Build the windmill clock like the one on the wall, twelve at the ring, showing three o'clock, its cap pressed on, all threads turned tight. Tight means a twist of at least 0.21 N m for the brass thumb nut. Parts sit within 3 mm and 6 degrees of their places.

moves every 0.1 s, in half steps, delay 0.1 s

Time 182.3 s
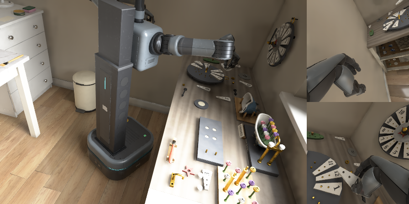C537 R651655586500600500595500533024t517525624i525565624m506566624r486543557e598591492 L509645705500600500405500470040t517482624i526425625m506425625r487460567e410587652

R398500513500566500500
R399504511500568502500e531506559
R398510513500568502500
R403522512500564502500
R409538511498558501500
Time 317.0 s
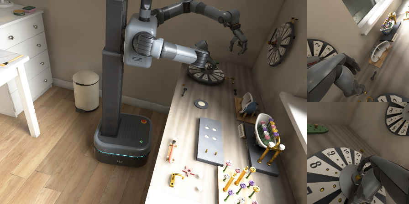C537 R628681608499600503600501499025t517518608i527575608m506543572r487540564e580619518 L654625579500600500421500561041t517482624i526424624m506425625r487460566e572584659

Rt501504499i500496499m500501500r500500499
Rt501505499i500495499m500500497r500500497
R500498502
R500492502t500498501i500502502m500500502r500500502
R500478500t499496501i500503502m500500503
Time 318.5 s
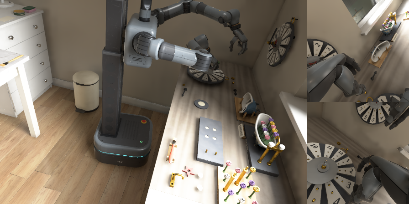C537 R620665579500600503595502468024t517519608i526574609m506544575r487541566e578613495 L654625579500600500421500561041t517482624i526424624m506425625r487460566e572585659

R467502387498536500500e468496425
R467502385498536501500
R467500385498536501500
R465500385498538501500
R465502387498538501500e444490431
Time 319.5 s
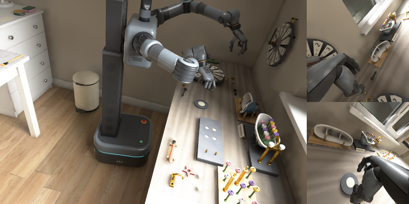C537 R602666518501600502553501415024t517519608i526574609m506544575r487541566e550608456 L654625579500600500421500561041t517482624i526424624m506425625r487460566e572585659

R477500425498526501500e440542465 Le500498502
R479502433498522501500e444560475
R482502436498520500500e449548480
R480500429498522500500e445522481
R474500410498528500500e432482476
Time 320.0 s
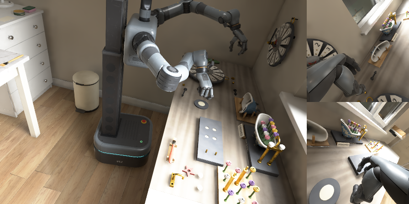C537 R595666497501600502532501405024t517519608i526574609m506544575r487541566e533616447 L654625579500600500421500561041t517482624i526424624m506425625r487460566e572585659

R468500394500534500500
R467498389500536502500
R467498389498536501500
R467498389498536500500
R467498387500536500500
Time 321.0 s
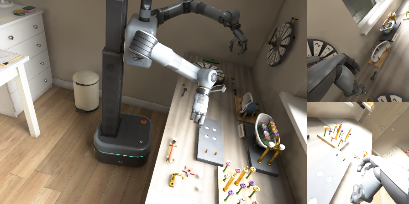C537 R578666439501600500468501405024t517519608i526574609m506544575r487541566e503582450 L654625579500600500421500561041t517482624i526424624m506425625r487460566e572585659

R467502389498536500500
R465510389498534501500
R466524391498534501500
R469540396498534500500
R474544412500528500500
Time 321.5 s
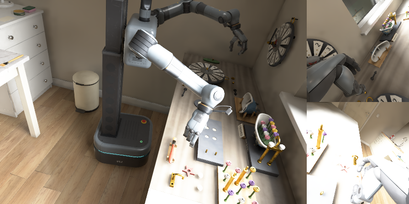C537 R569668408500600500438500421024t517519608i526574609m506544575r487541566e503583449 L654625579500600500421500561041t517482624i526424624m506425625r487460566e572585659

R481532442500518502500
R490514471498510501500
R498502491
R500500500
hold
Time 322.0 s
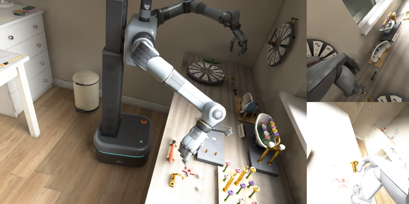C537 R565675394500600500427500432024t517519608i526574609m506544575r487541566e506592445 L654625579500600500421500561041t517482624i526424624m506425625r487460566e572585659

hold
hold
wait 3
R500500502
hold
hold
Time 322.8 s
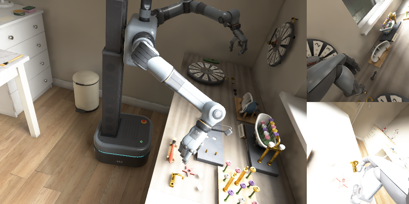C537 R565675394500600500427500432024t517519608i526574609m506544575r487541566e506592445 L654625579500600500421500561041t517482624i526424624m506425625r487460566e572585659

R502510499t500501500i500499500
R505522495
R507542489500498500500
R509554488500496500500
R506556491
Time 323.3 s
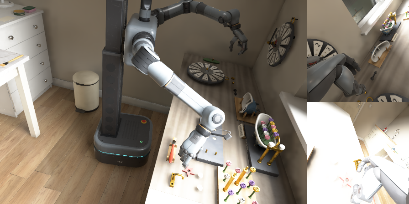C537 R566682393500600500427500431023t517519608i526573609m506544575r487541566e507596444 L654625579500600500421500561041t517482624i526424624m506425625r487460566e572585659

R503548495
R500538498
R500530500
R500520500
R500512502
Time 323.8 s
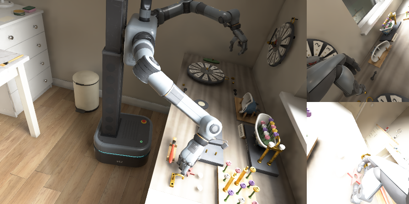C537 R567692392500600500428500431023t517519608i526573609m506544575r487541566e510605443 L654625579500600500421500561041t517482624i526424624m506425625r487460566e572585659

hold
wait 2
Rt500504500i500495500
R500504500
Ri500495500
Rt500503500i500495500
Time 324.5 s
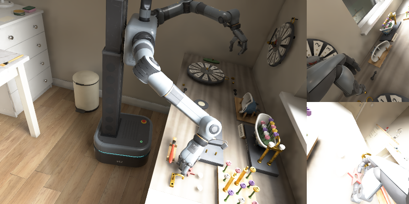C537 R567693392500600500428500431018t517522607i526568609m506544575r487541566e510605443 L654625579500600500421500561041t517482624i526424624m506425625r487460566e572585659

Ri500495500
Rt500503500i500495500
Rt500503501i500496501
Rt500504501i500500501
Rt500501500i500499499
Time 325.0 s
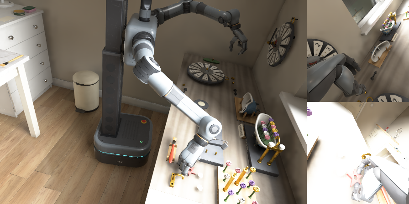C537 R567692392500600500428500431012t517525608i525564609m506544575r487541566e510605443 L654625579500600500421500561041t517482624i526424624m506425625r487460566e572585659

Rt501503499i500496498m500500497r500500498
Rr500500497
Rt500504499i499494498m500500497
Rm500500497r500500497
Rm500500497r500500497
R498504501m500500497
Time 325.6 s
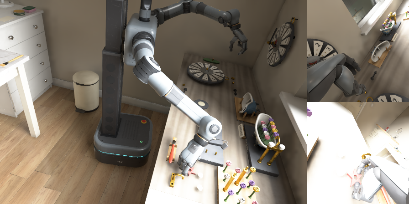C537 R567693392500600500428500431011t517526607i526564609m506544571r487541563e510605443 L654625579500600500421500561041t517482624i526424624m506425625r487460566e572585659

Rm500500497r500500497
hold
R498500501m500500497r500501497
R499490504
R506466520500496500500t501502499i500495498m500500497
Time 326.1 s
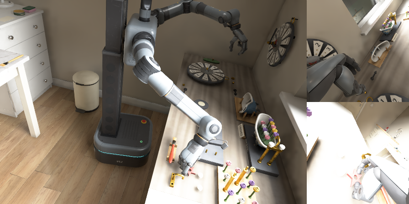C537 R567692392500600500428500431011t517526608i525564609m506544566r487541558e509605443 L654625579500600500421500561041t517482624i526424624m506425625r487460566e572585659

R513438542500490500500t501500499i500496498m500500499r500501500
R520418573500484500500m500500502r500500501
R528408599500480500500m500500503r500500502
R531404612502478500500t501501499m500500503
R535404615502476500500t501502499i500496498m500500501
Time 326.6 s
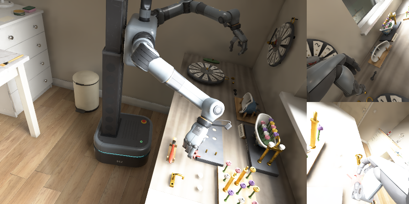C537 R571676407500600499436499423012t517526607i525564609m506544566r487542559e506591446 L654625579500600500421500561041t517482624i526424624m506425625r487460566e572585659

R534416617502474500500i500495498
R532434616502474500500t500503499m500500499r500500499
R532460616502476500500m500501498
R534484617502476500500m500500497r500501498
R534498617502476500500m500500498r500501498
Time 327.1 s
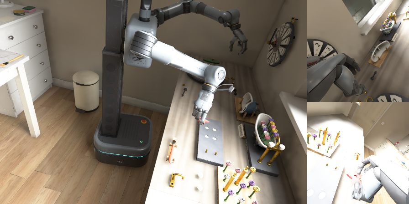C537 R579656438500600499456499410011t517526608i525564609m506544566r487542559e504583449 L654625579500600500421500561041t517482624i526424624m506425625r487460566e572585659

R533502615502476500500m500500498e551578475
R529500601502478500500e559574485
R526500588502482500500e557550495
R523502584502484500500e558518506
R523500584502482500500t501501499i500496498m500500501e559492512
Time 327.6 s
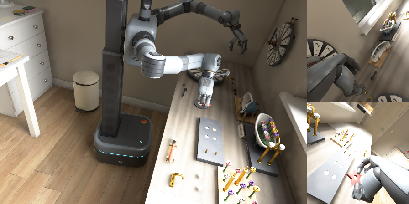C537 R588656467500600499475499403011t517526608i525564609m506545563r486543557e517601444 L654625579500600500421500561041t517482624i526424624m506425625r487460566e572584659

R524500588502480500500t501500499m500500502r500499502e567484520
R527500597500480498500m500500503r500499503e576484526
R531500606500478498500m500499503e584486534
R533498613502476500500m500499503r500499502e592488546
R532498616502476500500e590486554
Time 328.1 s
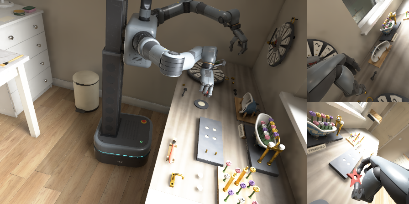C537 R595656492500600499494499400012t517526607i525564609m506544566r487542559e537598450 L654625579500600500421500561041t517482624i526424624m506425625r487460566e572584659

R532500618502474500500e587474566
R532500618502474500500e580456578
R530498616500476498500t501502499e570442588
R531498614500476498500i500495498m500501499r500501499e557430600
R532498616502474500500t500503499m500501498r500501498e546428610
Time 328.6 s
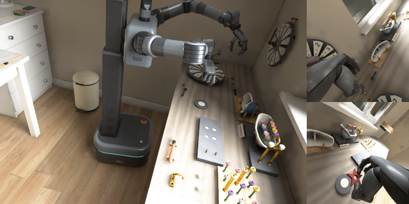C537 R603656524500600499517499402011t517526607i525564609m506544568r487541560e561589470 L654625579500600500421500561041t517482624i526424624m506425625r487460566e572584659

R532498616502474500500m500500497e535442611
R530498616502476499500m500500497r500501498e533474602
R531498614502476499500r500501498e532502590
R531498614502474499500m500501498e529514587
R530500616502474500500e522516589
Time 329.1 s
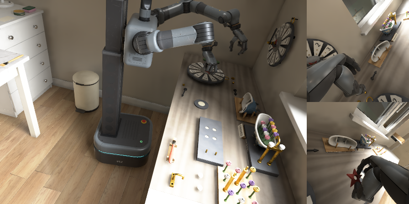C537 R612656555500600499539499408011t517526608i525564609m506544565r486543558e572578499 L654625579500600500421500561041t517482624i526424624m506425625r487460566e572584659

R530500616502476500500
R532498616502476499500
R531504614502474499500
R531516614502474499500
R529528603502478499500e493540589
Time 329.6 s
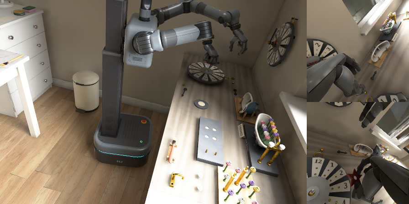C537 R621656587500600499560500420012t517526608i525564609m506545563r486543557e576584525 L654625579500600500421500561041t517482624i526424624m506425625r487460566e572584659

R523540584502482499500e492542578
R515540557502486499500
R508526527
R503512505
Rt501502499
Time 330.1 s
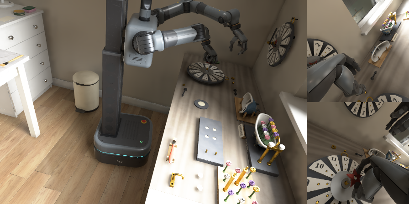C537 R626665607500600499571500430012t517526608i525564609m506545563r486543557e574594542 L654625579500600500421500561041t517482624i526424624m506425625r487460566e572584659

Rt501500499i500496498m500499502r500499501
R500500500500500500500m500499503r500499502
Rm500499504r500499503
hold
hold
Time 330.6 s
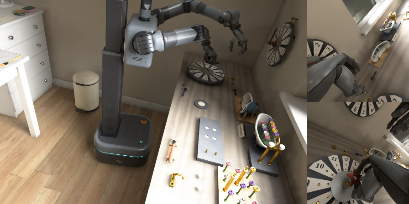C537 R626665606500600500571500430012t517526607i525564609m506544566r487542559e574594542 L654625579500600500421500561041t517482624i526424624m506425625r487460566e572584659

hold
R500506500
R500514500500498500500
R500520500
R500524500
R500526500
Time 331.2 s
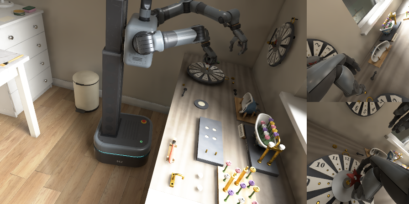C537 R626668606500600500572500430012t517526607i525564609m506544568r487542560e575595542 L654625579500600500421500561041t517482624i526424624m506425625r487460566e572584659

R498524500
R500518500
R500512500
R500506500
hold
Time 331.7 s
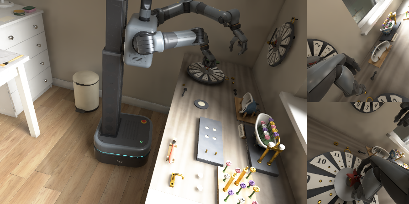C537 R626674607500600500572500430012t517526607i525564609m506544568r487542560e575599543 L654625579500600500421500561041t517482624i526424624m506425625r487460566e572584659

hold
R500504500
R500508500
R498508500
R498508500
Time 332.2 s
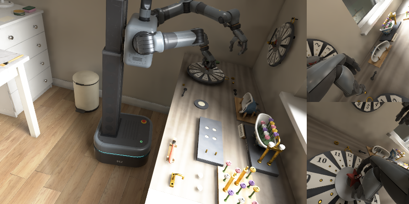C537 R626675607500600500572500430012t517526607i525564609m506544568r487542560e575599543 L654625579500600500421500561041t517482624i526424624m506425625r487460566e572584659

hold
hold
hold
R500508500
R500514500
R500516500
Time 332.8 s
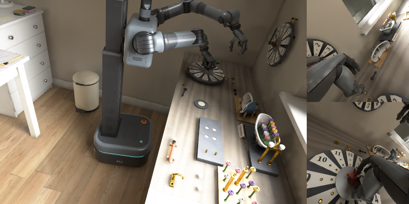C537 R626677607500600500572500430012t517526607i525564609m506544568r487542560e575600544 L654625579500600500421500561041t517482624i526424624m506425625r487460566e572584659

R500512500
R500506500
hold
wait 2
Lt500503501i500496502m500504498
Lt500512501i501486502m500517488
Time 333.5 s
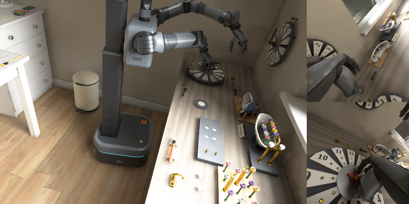C537 R626679607500600500571500430012t517526607i525564609m506544568r487542560e575602544 L654625579500600500421500561041t517482624i526424624m506425625r487460566e572584659

Lt500522500i502479501m500529469
Lt500525498i502479498m500525460
Lt500519497i501484497m500513466
Lm500503485
Lm500501494
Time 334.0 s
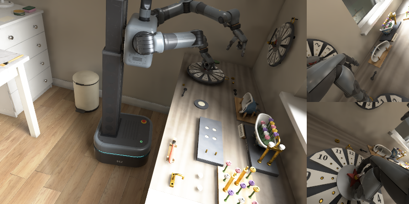C537 R626679607500600500572500430012t517526607i525564609m506544568r487542560e575602544 L654625579500600500421500561065t517509623i529398625m506456583r487460566e572584659

Lm500500496
hold
Rt500502500
Rt500503499m500500499
Ri499495498r500500499
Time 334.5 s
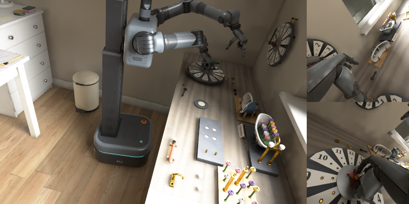C537 R626679607500600500572500430011t517526608i525564609m506544568r487542560e575602544 L654625579500600500421500561071t517512622i529394624m506456575r487460566e572584659

Rm500501498r500501498
Rt501503499m500501498
Rm500501498r500501498
Rm500500498
Rt500501499i500497499m500500499 Lt500488502i499505502
Rt499500500i500499500m500500501r500500501 Lt500484500i499511501
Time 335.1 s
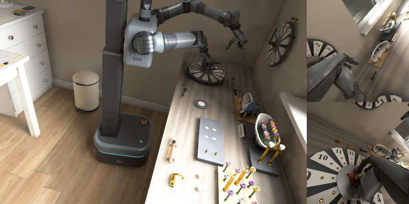C537 R626679607500600500572500430012t517526608i526564609m506545564r486543557e575602544 L654625579500600500421500561070t517512622i529394624m506456575r487460566e572584659

Rt500499500i500501500 Lt500484496i499511501
Rt500498500i500502500 Lt500487490i499511498
Rt500497501i500503500 Lt500487486i499511492
Rt500496500i500504500 Lt500489489i499513486
Rt500493501i501508500m500499504r500498503 Lt500496494i499511486
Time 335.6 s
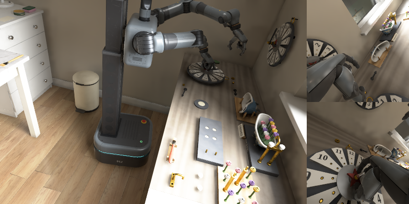C537 R626679607500600500572500430014t517525607i526566609m506545565r486543558e575602544 L654625579500600500421500561034t517486611i527415620m506456575r487460566e572584659

Ri501508500m500499506r500499505 Lt500498498i499509492
Rt500498500i500504500m500499507r500499505 Lt501498499i500503497
Rt500501499i500499500m500500505r500499505 Lt500499500
Ri500498500m500500503 Lt501496499i500503499m500500499r500500499
Rt500501500i500499500m500500502 Lt500499500i500501500m500500501r500500501
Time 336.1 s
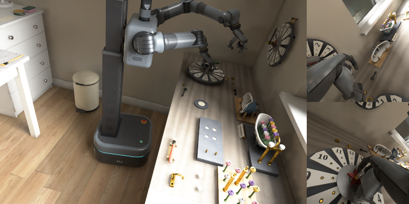C537 R626679607500600500572500430022t517520608i526572609m506544573r487541565e575602544 L654625579500600500421500561025t517482608i527425609m506456575r487460566e572584659

Rr500500501 Lt500497500i500503500m500500499r500500499
Rr500500501 Lt500501500i500500501m500500501r500500501
hold
R500498500 Lt500501500i500499500
R500496500
R500494500e498490501
R500482498
R499462498
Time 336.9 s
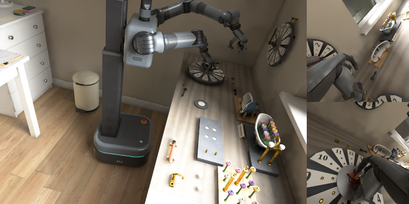C537 R626679607500600500572500430021t517521608i526572609m506544575r487540567e575601544 L654625579500600500421500561023t517481607i526427609m506456575r487460567e572584659

R500446490500494500500
R504436476500486500500
R510442451500472500500 L501504502500498500500
R512462423500454502500e512444388 L508514508500492500500
R514482405500442502500e505452366 L520536521500482500500
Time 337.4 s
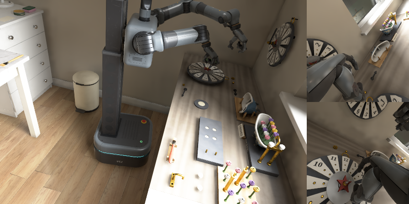C537 R628664599501600500582500443021t517520608i526572609m506544575r487540567e577588527 L654626579500600500420500560023t517481607i526427609m506456575r487460567e572585659

R514494396500436500500e493466355 L533562536500470500500
R515502395498436500500e481480356 L543580551500460500500
R515502393498436501500e468490359 L547588560500456500500
R513500392500436502500e454496366 L549592561500454500500
R513500392500436502500e443500376 L549594561500454500500
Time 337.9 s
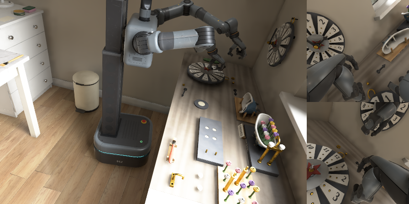C537 R631663574500600500600500493021t517520608i526572609m506544575r487540567e573583496 L663642590500600500406500535023t517481607i526426609m506456575r487460567e573590660

R512500396500438500500e440500397 L549592561500454500500
R513500400500440500500 L549590561500452498500
R511500420500450502500 L547586560500454498500
R510500451500468502500 L544574558500456500500
R506500477500484500500 L536554548500464500500e515530473
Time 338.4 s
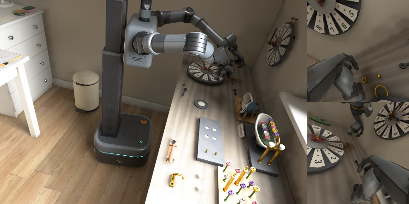C537 R634663547500600500588500547021t517520608i526572609m506544575r487540567e558582470 L677667606500600500400500492023t517481607i526426609m506456575r487460567e578601656

L524530530500478498500e511512478
L511512515500490498500e504506491
R498498500 L503502505
hold
hold
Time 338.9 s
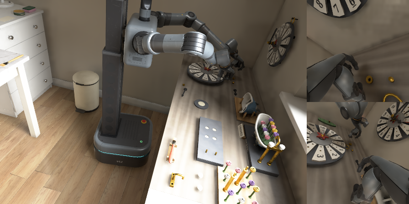C537 R635663544500600500585500553021t517520608i526572609m506544575r487540567e557582469 L682675614500600500404500473023t517481607i526426609m506456575r487460567e581606651

hold
hold
L500498500
L500498500500498500500
L500498498
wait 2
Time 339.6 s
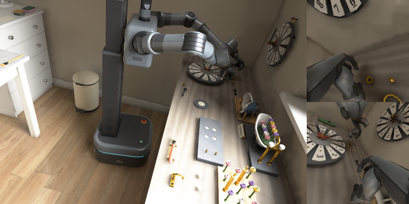C537 R635662544500600500585500553021t517520608i526572609m506544575r487540567e557582469 L682675614500600500404500473023t517481607i526426609m506456575r487460567e581606651

hold
L500510500
L502524499
L507542496
L510556494
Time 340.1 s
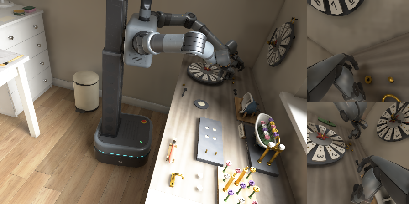C537 R635662544500600500585500553021t517520608i526572609m506544575r487540567e557582469 L683678613500600500404500473023t517481607i526426609m506456575r487460567e581607650

L509560496
L507554497
L502542499
L500530500
R500500500 L500518500
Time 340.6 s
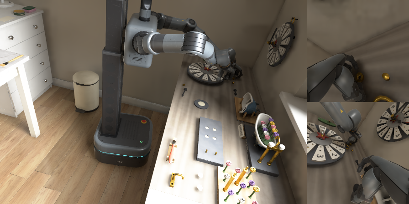C537 R635662544500600500585500553021t517520608i526572609m506544575r487540567e557582469 L685692612500600500404500473023t517481607i526426609m506456575r487460567e583616645

L500510498
L498508500
hold
hold
L500506500t500495501i500504501
L500504500
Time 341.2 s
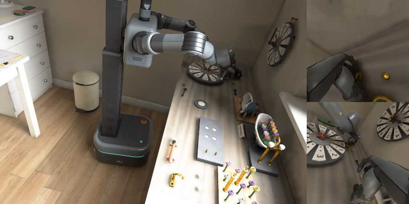C537 R635662544500600500585500553021t517520608i526572609m506544575r487540567e557582469 L685693612501600500404500473023t517481607i526427608m506456575r487460567e583618645

L498504500i500505500
Li500505500
Lt500498500i499505500
Li499505500
Lt500497500i500505500
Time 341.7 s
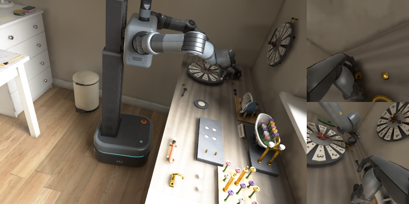C537 R635662544500600500585500553021t517520608i526572609m506544575r487540567e557582469 L685693612500600500404500473015t517476608i526434609m506456575r487460567e583618645

Lt500496500i500502500
Lt500499500m500500499r500500499
Lt501498499i500503498m500500497r500500497
Lt501497499i500504498
Lt501496499i500505498m500500497r500500497
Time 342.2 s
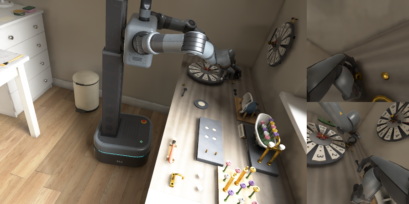C537 R635662544500600500585500553021t517520608i526572609m506544575r487540567e557582469 L685693612500600500404500473012t517475607i526436609m506456574r487460566e583618645

Lm500500497r500500497
Lt500497499m500500497r500500497
hold
Lm500500497r500500497
L500502500
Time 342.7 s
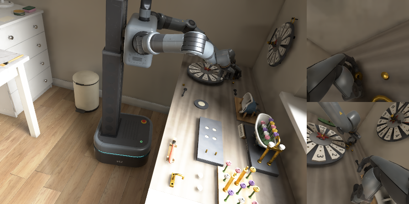C537 R635662544500600500585500553021t517520608i526572609m506544575r487540567e557582469 L685693612500600500404500473010t517473607i526436609m506456569r487460561e583618645

L500498500
L500488502m500500497r500499498e501486502
L498464501e500472510
L490436500500494500500e495458519
L464416498500476500500m500499498r500499499
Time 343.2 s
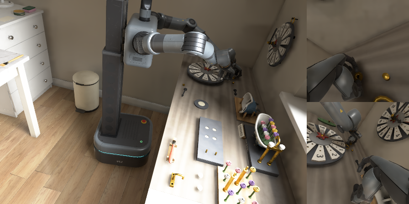C537 R635663544500600500585500553021t517520608i526572609m506544575r487540567e557582469 L684688612500600500404500472010t517473607i526436609m506456565r487459558e582612647

L433404497500458500500
L405400494500440502500
L386404494500426502500e482434523
L378418494501420502500e485442511
L376438493501420504500e491460502
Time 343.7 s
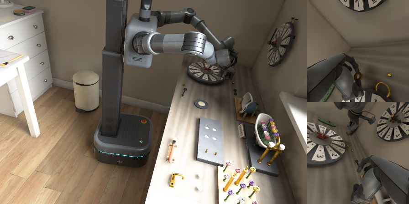C537 R635662544500600500585500553021t517520608i526572609m506544575r487540567e557582469 L662663611501600499430500428011t517473607i526436609m506455563r487458557e577595656

L376474493501420504500e496482499
L381506492501422504500e500484492
L399532495501434504500e502474482
L421542496501448502500e501468478
L451534497501468502500e503476480
